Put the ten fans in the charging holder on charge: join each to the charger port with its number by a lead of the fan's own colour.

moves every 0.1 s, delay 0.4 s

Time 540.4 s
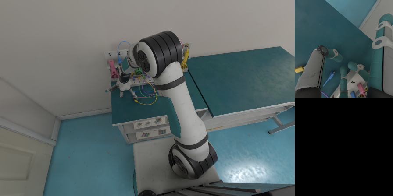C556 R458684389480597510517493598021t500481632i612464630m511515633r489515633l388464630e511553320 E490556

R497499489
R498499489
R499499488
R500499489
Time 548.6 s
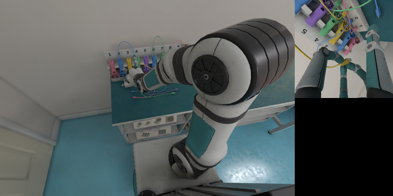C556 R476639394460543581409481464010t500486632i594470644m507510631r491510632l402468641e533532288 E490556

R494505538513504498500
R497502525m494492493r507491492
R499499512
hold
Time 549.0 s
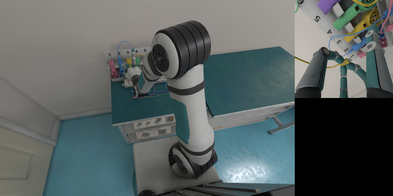C556 R473638413467507594406497467010t500487632i594470644m507510631r492511632l402468641e519544312 E490556

hold
hold
hold
hold
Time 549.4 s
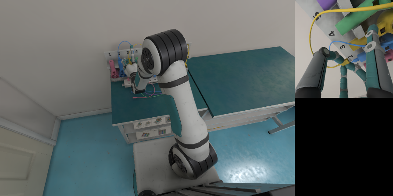C556 R471640424470497595405503470010t500487632i594470644m507510631r492511632l402468641e514553321 E490556

R499499509501510501500
R497500519501518502500
R495502522501513502500
R497502522
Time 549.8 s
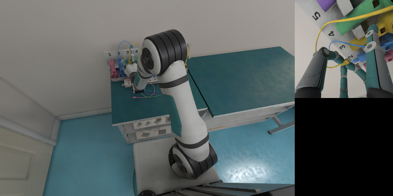C556 R471640425470497595405502470010t500487632i594470644m507510631r492511632l402468641e514553322 E490556

R499501518
R499498513500500500500
R499497508
R500497505
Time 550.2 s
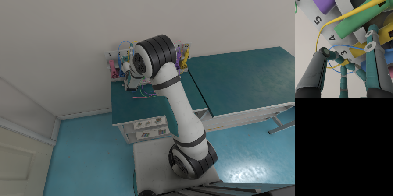C556 R470641433487495599401501487010t500487632i594470644m507510631r492511632l402468641e509557324 E490556

hold
hold
hold
R500497502
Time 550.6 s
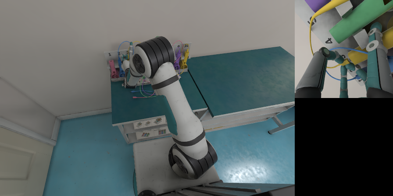C556 R469642438487496599401501487010t500487632i599469640m507510631r492511632l402468641e508560326 E490556

R499499503
R499500504
R499500504
R500500503
R500501501
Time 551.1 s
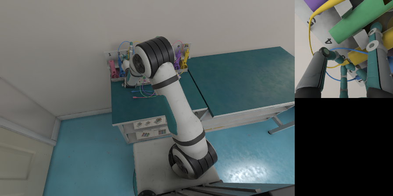C556 R469642438487496599401501487010t500487632i599469640m507510631r492511632l402468641e508560326 E490556

R501502500
R501502500
hold
hold
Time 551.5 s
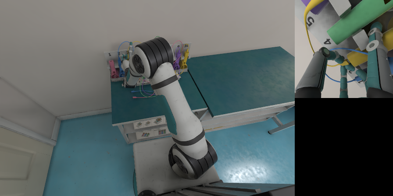C556 R468642439487496599401501487009t500487632i600468640m506510630r492511632l402468641e507561327 E490556

R501503500t500512490m496491493r508490490
R500505499t500513490
R500507499m495491493
R500508499
hold
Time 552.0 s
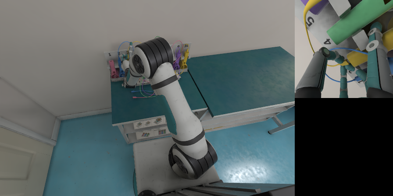C556 R468642439487496599401501487009t500487632i599468640m505510630r492511632l402468641e507561327 E490556

R501507498
R501508497
hold
hold
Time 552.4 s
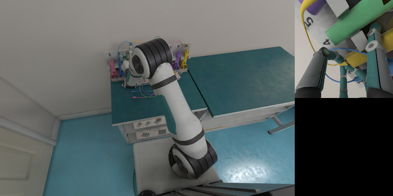C556 R468643439487495599401501487009t500487632i598469642m504510630r491511633l402468641e507562328 E490556

R501508497
hold
hold
hold
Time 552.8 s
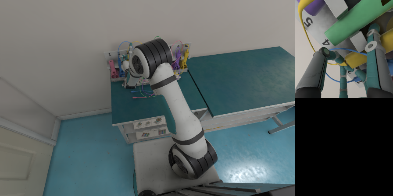C556 R468643439487495599401501487009t500487632i596469642m503510630r490511633l402468641e507563328 E490556

R501508497
hold
hold
hold
hold
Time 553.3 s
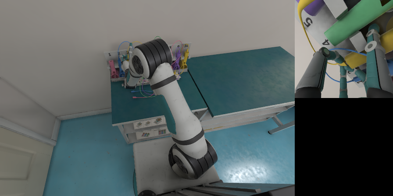C556 R468644439487495599401501487009t500487632i596469643m503510630r490511634l402468641e506563328 E490556

R500502497t500512491m498491495r510490490
R501496497m499492495r509490490
R501493497t500511492r508491491
R501492497m498493495
R501491494t500510493r507491492
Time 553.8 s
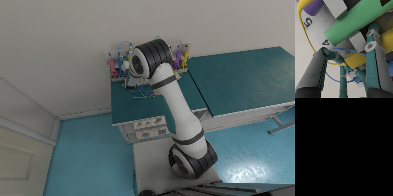C556 R468644439487495599401501487009t500487632i595469643m503510630r490511634l402468641e506563329 E490556

R502490490
R504491484m498493496r507492492
R506493478500498500500
R507496473499490498500
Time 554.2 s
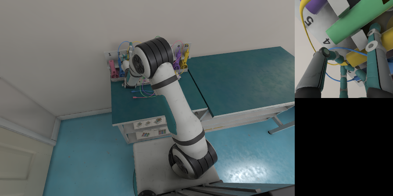C556 R468642438487496599401501487009t500487632i598469641m504510631r491511633l402468641e508561326 E490556

R508498471499484497500
R509498472499488498500
R507498471497494500500
R507496462489496502500
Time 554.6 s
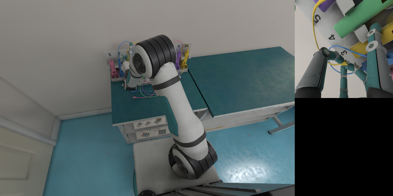C556 R469639431486495599401500486009t500487632i597469642m505510631r492511633l402468641e509557323 E490556

R510493452481495503500
R511493451476494503500
R510496457473494502500
R509499462471495500500
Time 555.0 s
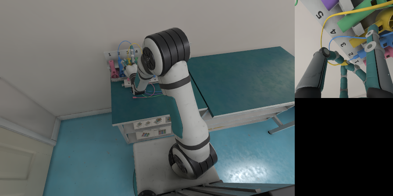C556 R471638419469498595405502469009t500487632i595470644m505510631r492511633l402468641e515550318 E490556

R508502466470497497500
R507503469470499495500
R507504473469502495500
R507506476469505495500
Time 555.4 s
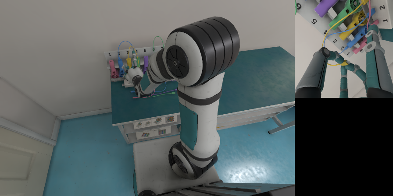C556 R475637399461527588408486464009t500487632i594470644m505510631r492511633l402468641e528535296 E490556

R505506479472509498500
R504506483477513502500
R504507485480516503500
R504508485481522506500
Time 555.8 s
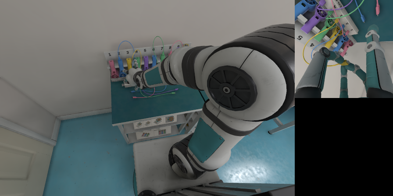C556 R477640385463564567407476471009t500487632i594470644m505510631r492512633l402468641e538530278 E490556

R504509484481529508500
R504510484481533509500
R504510484482535509500
R504513485483536507500
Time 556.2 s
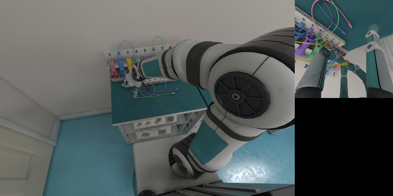C556 R479643376472584545405469499009t500487632i594470644m505510631r492512633l402468641e539530277 E490556

R504517486483536505500
R503525488483536503500
R503533490484536500500
R502544494484534497500
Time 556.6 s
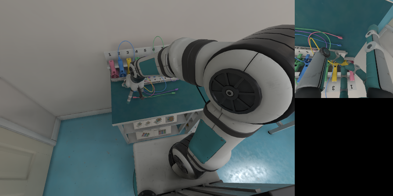C556 R481648369479592532422464552009t500487632i594470644m505510631r492512633l402468641e538530279 E490556

R500552498485530495500
R498548500488524495500
R496537500492519496500
R497527499496511498500
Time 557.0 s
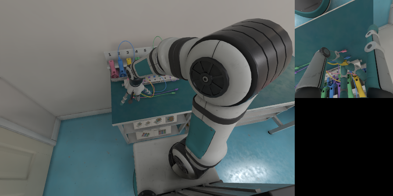C556 R482660363489598517465480591009t500487632i594470644m505510631r492512633l402468641e532532287 E490556

R499521499
R501516499
R501511499t500508494i504498497m498494496r505493493
R501506499t500503498i502499499m499498499r502497498l499500500
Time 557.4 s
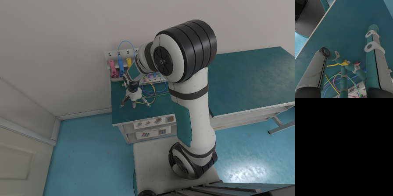C556 R481680362500600501502499600009t500487632i594470644m505510631r492512633l402468641e520541305 E490556

Rt500499500i501500500m499500500r500501500
Rm500501500
Ri499501501m501500500r499501500
Rt500500499m501501499l501500501
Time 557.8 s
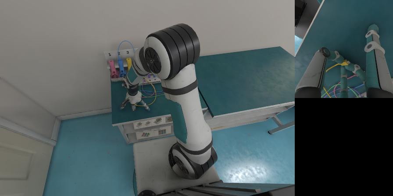C556 R481688362500600499505501600009t500487632i594470644m505510631r492512633l402468641e516545310 E490556

Rt500498499i502499498m503502500r499502499l497499498
Rt500493499i503499498m506506500r497504499l494498496
Rt500493500i510496493m507506501r496505499l492497494
Rt500496500i517494486m504504501r497503499l493498494
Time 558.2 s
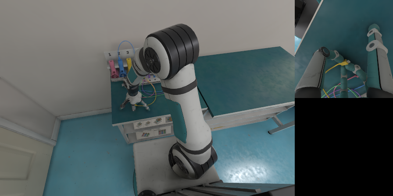C556 R481689362500600499505501600013t500485633i595469643m505512632r491513634l402468641e516545311 E490556

Rr499501500l494498495
Ri511496491
Ri506498494l495499496
R501497500t500501501i504499496
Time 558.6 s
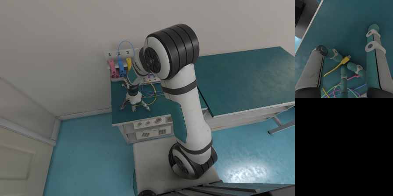C556 R481689362499600499505501600023t500479632i597469642m510516631r489516633l397466638e516545311 E490556

R501495500i503499497m500499501r501499500l495498495
R502490499t500500501m501500500
R504484497t500503498i500500501m498497499r502497498l498499498
R506477495t500502500i501500500m499498500r501498500l497499497
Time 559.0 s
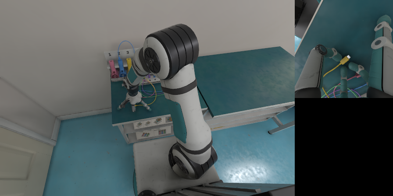C556 R481689362500600500504500600026t500478632i610464632m512517632r488517633l392465634e516545311 E490556

R507472494t500503499i498501501m498498499r501498499l498499498
R505479496t500500501i500500499m500500501r500500501l497499497
Ri501500499l496499497
R501499500
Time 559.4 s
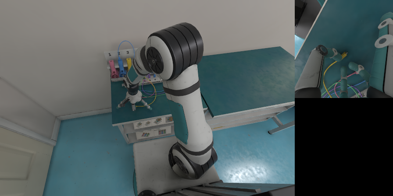C556 R482685361500600500504500600024t500479633i613463629m512517632r489516633l390464632e518543308 E490556

Rl498500498
hold
R502495499500501500500
R503490498
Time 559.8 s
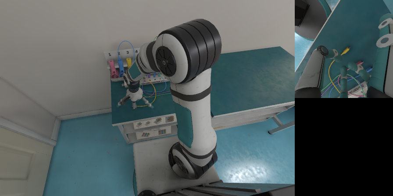C556 R483677360500600500504500600021t500481633i612464629m511515633r489515633l389464631e521539303 E490556

R503491498
hold
hold
hold
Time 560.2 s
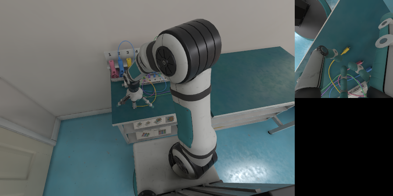C556 R483676360500600500505500600022t500481633i613464629m511516633r489515633l387464629e522539302 E490556

hold
R499506500500497500500
R496515500500493500500
R493523501500490500500
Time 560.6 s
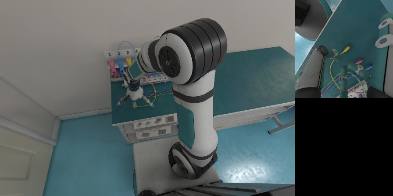C556 R484674360500600500505500600022t500481633i613464629m511516633r489515633l387464629e523538301 E490556

R492526501501489500500
R494522501501493501500
R498515500500497501500
R501507501
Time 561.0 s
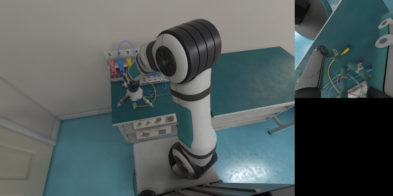C556 R483678360500600499500501600022t500481633i613464629m511516633r489515633l387464629e521539303 E490556

R501502503
R500499504
R500498505
R500498505
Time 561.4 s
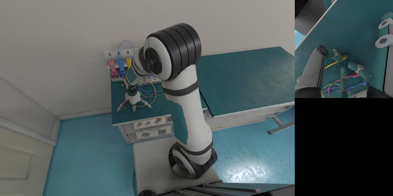C556 R480687361500600500489500599022t500481633i613464629m511516633r489515633l387464629e516544309 E490556

R500499505
R501499505
R501499505
R500500505
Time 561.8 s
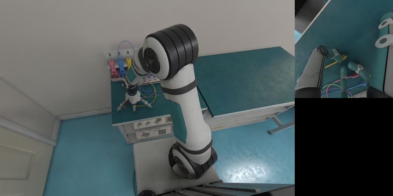C556 R480688363500600500489500599022t500481633i613464629m511516633r489515633l387464629e516545311 E490556

R500501505
R501501504
R501500502
hold
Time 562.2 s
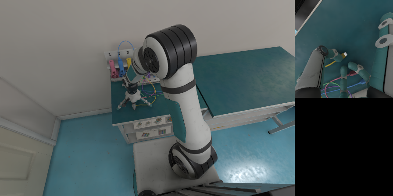C556 R480688365500600500489500599022t500481633i613464629m511516633r489515633l387464629e515546312 E490556

hold
hold
hold
R501498499
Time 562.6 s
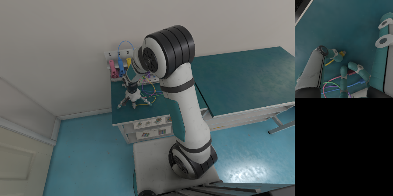C556 R479689367500600500489500599022t500481633i613464629m511516633r489515633l387464629e515547313 E490556

R501497499
R502493497
R503489494
R505484492
R506480490
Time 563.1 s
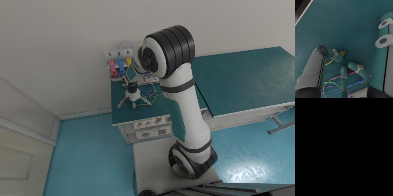C556 R479688367500600500489500599022t500481633i613464629m511516633r489515633l387464629e515547313 E490556

R506478490
R506480489
R504484492
R503489494
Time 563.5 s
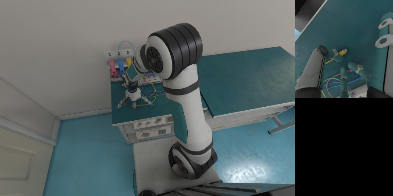C556 R481683364500600500489500599022t500481633i613464629m511516633r489515633l387464629e517544310 E490556

R502494497
hold
hold
hold
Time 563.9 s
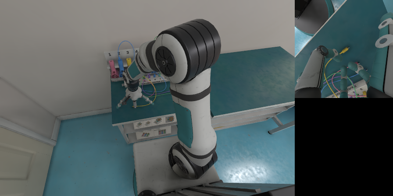C556 R482675361500600500489500599022t500481633i613464629m511516633r489515633l387464629e521539303 E490556

hold
R500506499500499500500
R498514498500498500500
R496522498501497500500
R496526498501497500500
R497522497
